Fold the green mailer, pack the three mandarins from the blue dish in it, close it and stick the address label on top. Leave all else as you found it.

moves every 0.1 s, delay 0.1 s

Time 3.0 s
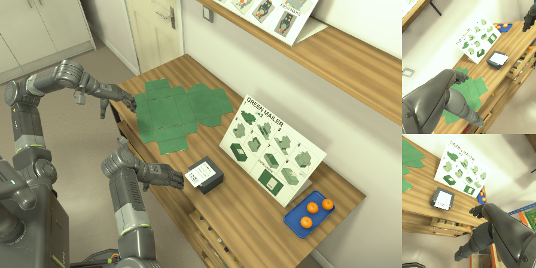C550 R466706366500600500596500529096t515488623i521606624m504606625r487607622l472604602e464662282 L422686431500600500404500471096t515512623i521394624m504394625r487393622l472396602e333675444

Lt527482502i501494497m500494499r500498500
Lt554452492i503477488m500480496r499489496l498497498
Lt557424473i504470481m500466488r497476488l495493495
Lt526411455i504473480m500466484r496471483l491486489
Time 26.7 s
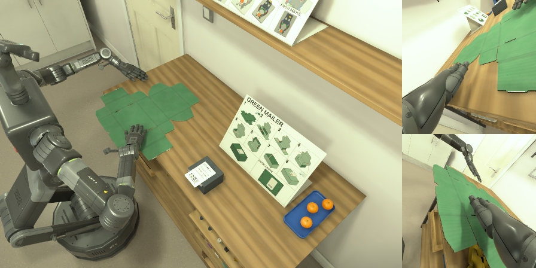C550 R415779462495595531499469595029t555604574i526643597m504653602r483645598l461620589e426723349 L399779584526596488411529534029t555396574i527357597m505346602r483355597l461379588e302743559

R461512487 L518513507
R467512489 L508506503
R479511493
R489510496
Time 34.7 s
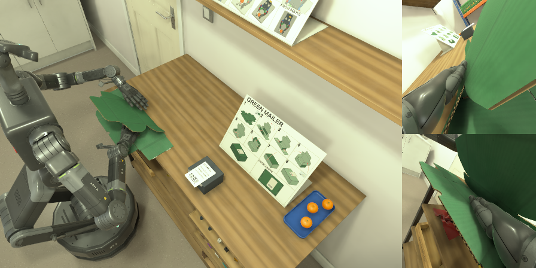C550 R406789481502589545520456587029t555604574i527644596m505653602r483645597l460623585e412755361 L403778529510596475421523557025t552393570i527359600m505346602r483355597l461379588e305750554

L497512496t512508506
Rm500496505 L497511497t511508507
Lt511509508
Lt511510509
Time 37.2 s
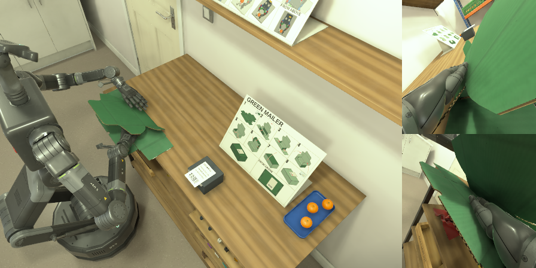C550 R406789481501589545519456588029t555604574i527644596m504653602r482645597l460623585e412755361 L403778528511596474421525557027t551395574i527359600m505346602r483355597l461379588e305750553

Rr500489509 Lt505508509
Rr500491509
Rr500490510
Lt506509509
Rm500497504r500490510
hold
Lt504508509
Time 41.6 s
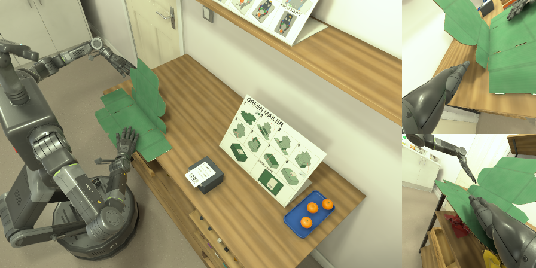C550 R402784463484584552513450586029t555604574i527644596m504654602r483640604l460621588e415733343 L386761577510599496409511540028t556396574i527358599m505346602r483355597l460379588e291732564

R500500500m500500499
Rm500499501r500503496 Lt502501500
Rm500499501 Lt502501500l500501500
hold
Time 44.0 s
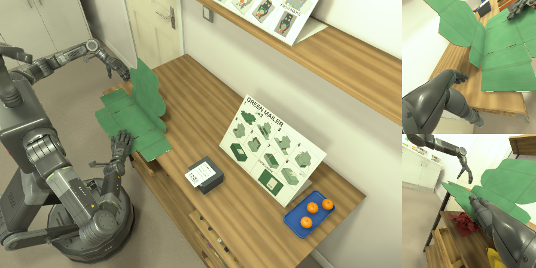C550 R391784456483584551513450586029t555604574i527644596m504653602r483641602l461621588e402733335 L374761571510599496409511540096t515512623i521394624m504394625r487392621l472396602e276732555

B466502502
B482501501
L506503503
hold
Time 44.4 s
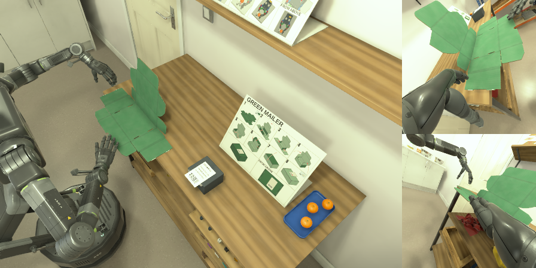C550 R379784449484584552512450586029t555604574i527644596m504653602r483641602l461621588e394734330 L362761563511599496409511539096t515512623i521394624m504394625r488393621l472396602e269732550

hold
R498498498
hold
hold
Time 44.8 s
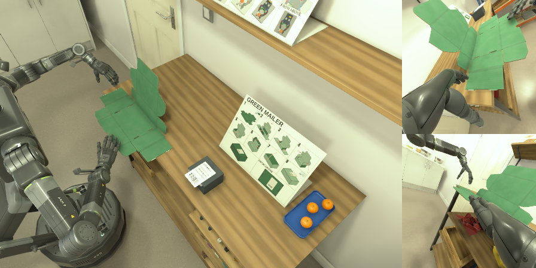C550 R381784450483584551513450586029t555604574i527644596m504653602r483641602l461621588e395733330 L364762564510599496409511539096t515512623i521394624m504394625r488393621l472396602e269732550

hold
hold
L506497492500502501500t500496501i500509502m500504500r500505500l500503502
L513493481501504501500t500491502i500514502m500509500r500511500l500507504
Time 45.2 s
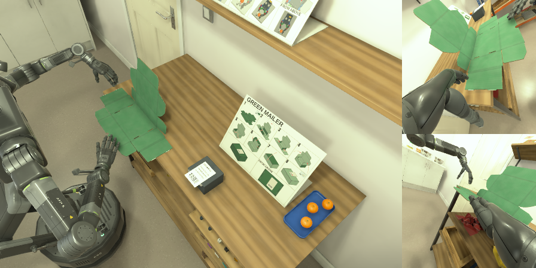C550 R381784450483584551513450586029t555604574i527644596m504653602r483641602l461621588e394733330 L364761564510599496409511539096t515512623i521394624m504394625r488393621l472396602e269732550

L521489469501506501500t500489501i500508501m500512500r500513500l500508504
L527486461501508502500t500489500i500504500m500511500r500511500l500508504
L530485457501509503500t500497500i500503500m500505500l500503501
R499500499 L530485457502509503500t500497500m500504500
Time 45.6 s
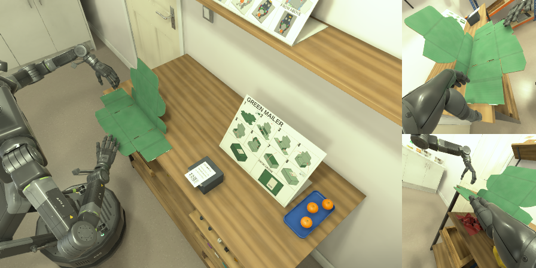C550 R381784450483584551513450586029t555604574i527644596m504653602r483641602l461621588e394733330 L371758553507600496412508547079t515500625i521405626m504406625r488406621l472404606e276733550

R495501494 L530489458502509502500t500494500i500503500m500502500l500502501
R490502488 L530493459501509502500t500499500i500501500
R485507483500501500500 L530501461501511502500t500497500i500502500m500502500
R483512482 L530508462501512501500t500502500i501500500m500500499
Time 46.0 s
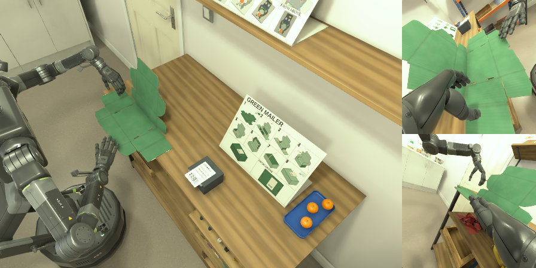C550 R379785447483584551513450586029t555604574i527644596m504653602r483641602l461621588e392733328 L383754536503600498419504558071t515495625i521409626m504409625r488409621l472408608e292733549

R486521489500501500500 L530517463501513501500m500499500
R491526500 L530522465501513501500i500499500m500499500
R493522514 L528524469501513501500
R493513524 L524523475501511500500
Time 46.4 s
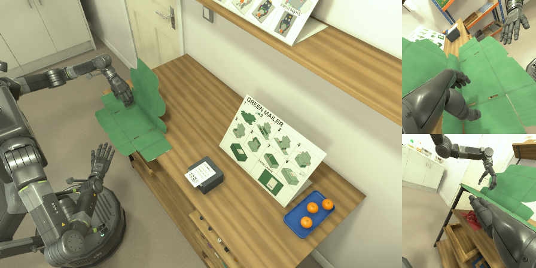C550 R374793443484584552514450586029t555604574i527644596m504653602r483641602l461621588e384738325 L396760521500600499430501572073t515497625i521409626m504409625r488409621l472407608e308736543

R491505532 L517521481500508500500
R490500536 L511519488500505500500
R490497538 L504518494
R490497537 L501516498
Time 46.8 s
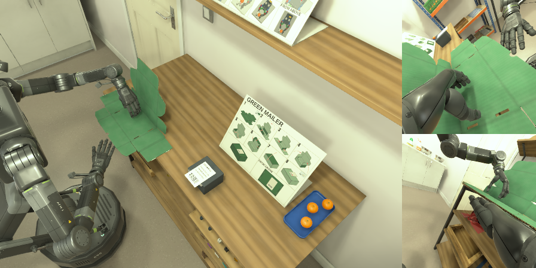C550 R370796457484584551514450586029t555604574i527644596m504653602r483641602l461621588e384752338 L404770512499600500440500580073t515497625i521409626m504409625r488409621l472407608e318739536

R491498530 L499513500
R493498522 L499513501i500499500
R497499511 Lt500494500i500501500m500501500
L498513502t500492500i500502500
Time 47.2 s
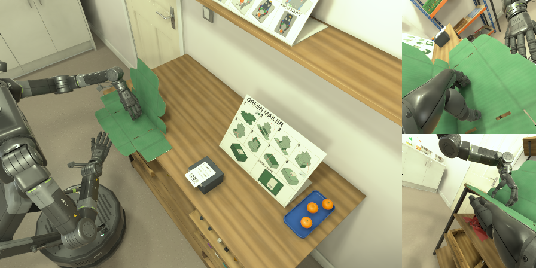C550 R367796467484584551514450586029t555604574i527644596m504653602r483641602l461621588e384758345 L404771511501600500440501580073t515498624i521410626m504411625r488409621l472407608e318739535

R502500501 Lt500493500
Lt500494500
Lt500495501i500502500m500500501
Lt500496501i500501500
hold
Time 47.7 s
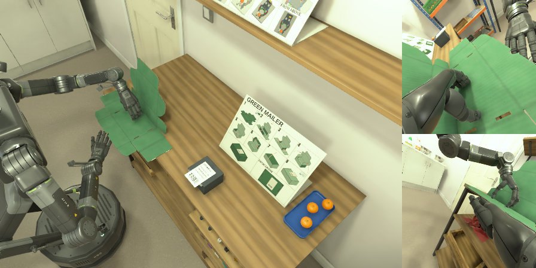C550 R367796468484584552514450586029t555604574i527644596m504653602r483641602l461621588e384759346 L404771511501600500440501580073t515498624i521410625m504411625r488409621l472407608e318739535

R502499502 L498513502t500497500m500499501
hold
L498513502500500501500
hold
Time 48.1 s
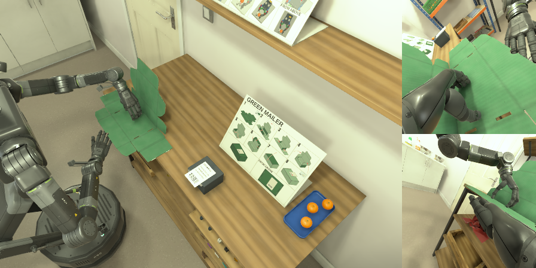C550 R367795468484584552514450586029t555604574i527644596m504653602r483641602l461621588e384759346 L405771511501600500440501580073t515499624i521410625m504411625r488409621l472407608e318739535

hold
R501496501 Lt500497501i500500501
R501491501500500499500
R502484501499500499500 Li500499500
R503479501499500498500m500501499 Lt500498500
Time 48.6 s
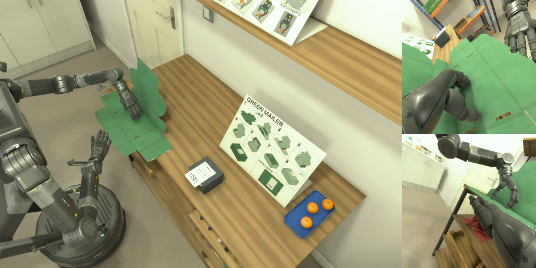C550 R367793468485584551513450586028t555604574i527644596m504652603r483641602l461621588e385759346 L405771511501600500440501580073t515499624i521410626m504411625r488409621l472407608e317739536

R504477501498500498500 Lt500496500i500500499
R506476502497500497500m501503496 Li500501500
R508474504495500496500
R509473504493500496500m501505494 Lt500497501i500500501
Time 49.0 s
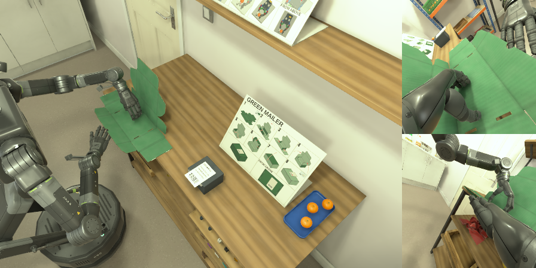C550 R369784468488588546512455589027t555604574i527644596m504649607r483641602l461621588e390756348 L405771511501600500440501580073t515499624i521410625m504411625r488409621l472407608e318739536

R511473505490501495500m501507492
R513473506489501495500m500506494l499503497e527491527
R516474507488500495500m500504496l499504495
R517476508488500495500m500501500r499505494l498505494 Lt500495500i500501500m500499500
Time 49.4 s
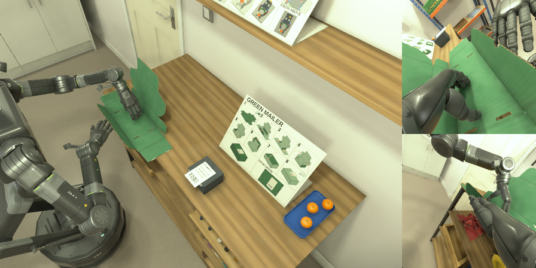C550 R373775469493594534511467594030t555604574i527644596m505656599r483640603l462618591e398754355 L405771511501600500440501580073t515498625i521410626m504411625r488409621l472407608e318739536

R519479510488500495500m500497503r499505493l498505493 Lt500492500i500502500m499500500
R520482511488500496500r499505493 Li500503500
R521486511489500497500m500498502r499505493l497504494 Lt500493500i500502500
R521489512489499497500r498505492l496505493 Lt500494501m500500501
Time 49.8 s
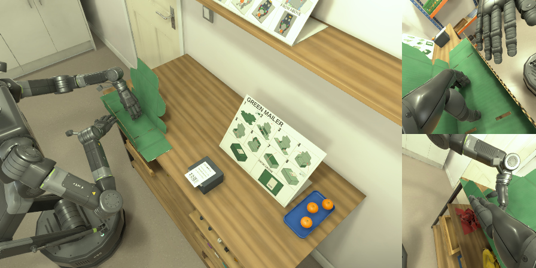C550 R381767472499599516508485598029t555604574i527644596m505654601r484642601l461622586e410747372 L404771511501600500440501580073t515498624i521410625m504411625r488409621l472407608e318739535

R521493512489499498500r497505492l498502497 Lt500495501i500501500
R520495513488500498500r496505491l500501500 Lt500496501m500499501
R519498512488500497500r495505490l501499503 Lt500497500
R517500511489500497500r495505490
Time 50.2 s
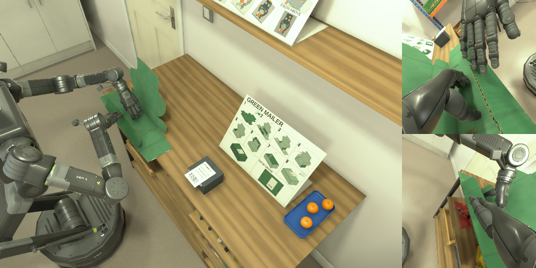C550 R387764475502600502506498600029t555604574i527644596m505653602r484645597l459625583e414743381 L405771511501600500440501580073t515499624i521410625m504411625r488409621l472407608e318739536

R515502510491500498500r496501495
R512503508493500499500r496502496
R509505506494499499500r500498504 Li500499500
R507506505495499499500m498500499r502498506l500500499
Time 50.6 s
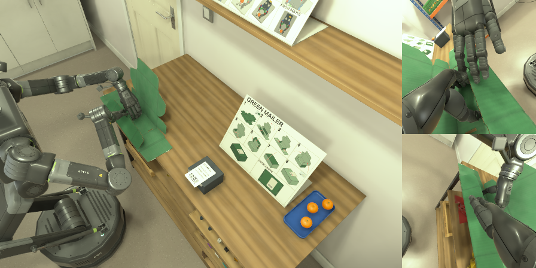C550 R392764478505599491505509599029t555604574i527644596m506653602r480648589l460623585e416740389 L405771511501600500440501580073t515499624i521410625m504411625r488409621l472407608e318739535

R505508504496500500500m497500500r503497507 Lt500497500
R505510503496501500500m496500500r502497505l501500500
R504513503495501500500m495499502r501500501
R504514503m494500501r501499502l500500501 Lt500498501
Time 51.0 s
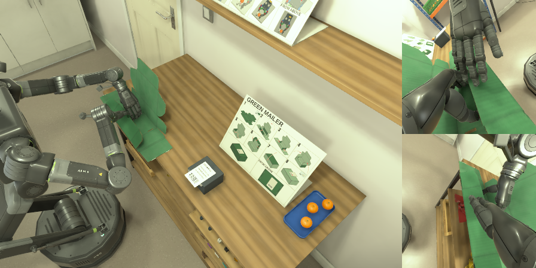C550 R394766479507599490504510599029t555604574i527644596m508654601r481647594l460623584e416739390 L404771511502600500440501580073t515499624i521410625m504411625r488409621l472407608e317740535

R504514503494501501500r502498503
R504513503493501501500m493499501r502496506
R504512503m492498502r503495506l500500499
R503512503r503493508
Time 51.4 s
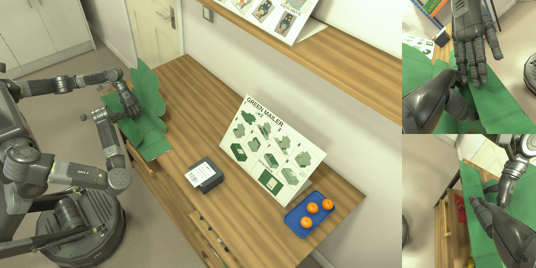C550 R394767479508599491503509600030t555604574i527644596m508655600r481649593l460623585e416740390 L404771511501600500440501580073t515499624i520410625m504411625r488409621l472407608e318739535

Rm491497503r504493508
Rm490499501r504493508l500501498
Rm490498502
Rm489498501r505493508
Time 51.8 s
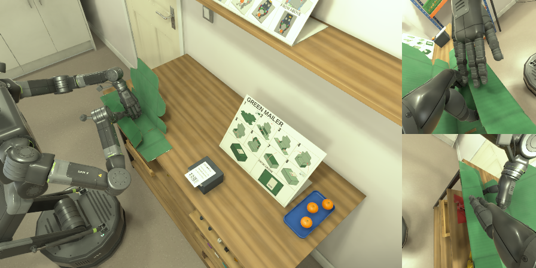C550 R394767479509599492503508600029t555604574i527644596m507654602r481647595l461621588e416740390 L404771511501600500440501580073t515499624i521410625m504411625r488409621l472407608e318739535

Rm489498500l499502496
Rm488499499r505492509l499503495
Rm488499498r506492509l499503495
Rm488499498r506492510l499503494
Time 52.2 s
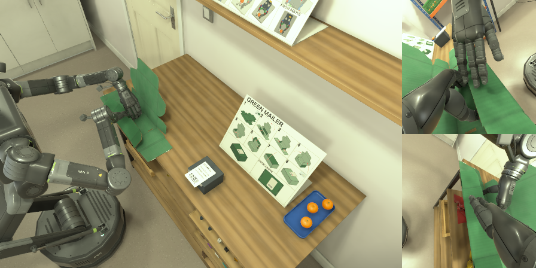C550 R394767480509599492503508600029t555604574i527644596m506653602r481647595l460621588e416740390 L404771511501600500440501580073t515498624i521410625m504411625r488409621l472407608e318739535

R503511501m488500497r506491510l499504493 Lt500498500
Rm488498499r506491510l499504492
Rr507492509l499505491
Rm489497501r507492509l499505491
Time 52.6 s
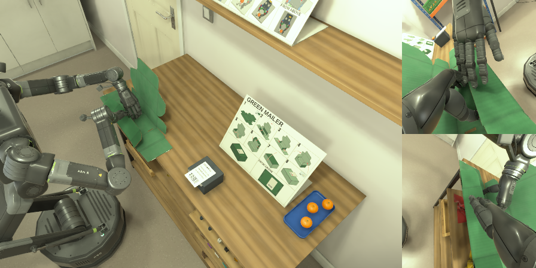C550 R394767480509599492503508600030t555604574i527644596m504655597r481647595l460622586e416740390 L404771512501600500440501580073t515498624i520410625m504410625r488409621l472407608e318739535

Rm490497502r507491510l498506490 Li501500500
Rm490497504l499505493
Rm490496505r507490511l499504494
Rr507489512l499504496
Rm490496505
Rm490495506r506488512l499503497
Rr506488512
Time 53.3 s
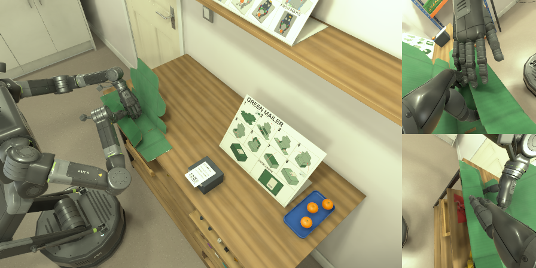C550 R394767480509599491503508600030t555604574i527644596m504656597r482647595l460623582e416740390 L404771512501600499440501580073t515498624i520410626m505410625r488409621l472407608e318739535

Rr506487513l499503497
Rm491495506r503488511
Rr502488511l500503497
Rm492494506l500503497
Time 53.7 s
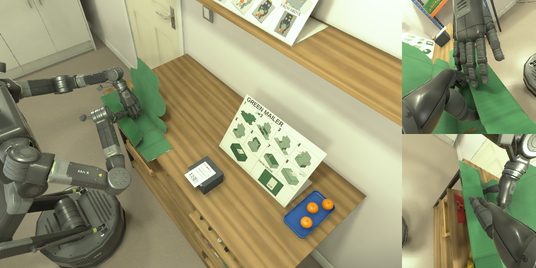C550 R394767480509599492503508600030t555604574i527644596m503655599r486645598l459623583e416740390 L404771512501600499440501580073t515498624i520410626m505410625r488409621l472407608e318739535

Rm492493508r501488511l500503497
Rr500488511
Rm493493508
Rm493494506r499489511l501503497
Rm494494506
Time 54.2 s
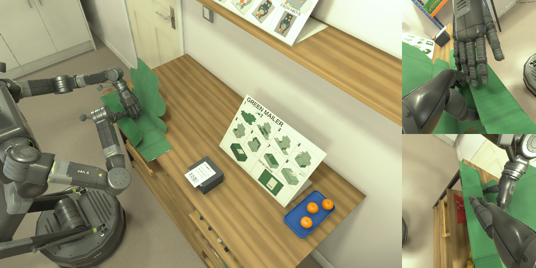C550 R394767480509599492503508600030t555604574i527644596m503655601r486644598l459623585e416740390 L404771512501600499440501580073t515497624i520410626m505410625r488409621l472407608e318739535

Rm494493507r498489510
Rm495495505r497490509
Rm495494506l501504495
Rr496491509
R504511500m496493507
R503506500m496492508r495491509
R503501500m497492508
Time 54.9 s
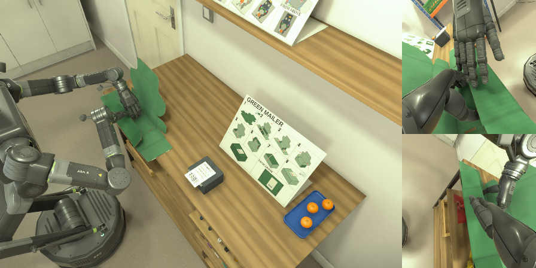C550 R394767480509599492503508600030t555604574i527644596m502655600r485644599l460623585e416740390 L404771512501600499440501580072t515497624i520410626m505410625r488409621l472407608e318739535

R502498499m497492508r495491508l501503496
R501496498494502502500m498492507r495492507
R497496495498502503500l500503496
R492497493502503504500m499497503
